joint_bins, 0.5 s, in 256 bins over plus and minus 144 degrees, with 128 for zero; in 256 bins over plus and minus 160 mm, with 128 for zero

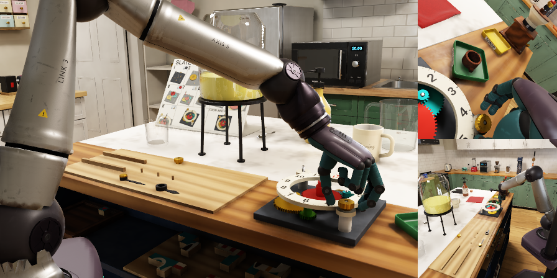R joints -46 26 -44 98 -15 37 57, 580 33 73, 0 0 -100, 79 -61 0, 37, tips 13 21 124, 24 71 125, 6 73 125, -10 41 59, -22 40 54. Torso joints 613. Base. Camera 187 -543 359, 24 94 -25, 97 -26 -3

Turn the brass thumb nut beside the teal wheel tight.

159 123 157 130 149 120 78 97 129 130 128 128 128 128 128 127 128 128 128 129 128 127 131 128 128 128 128
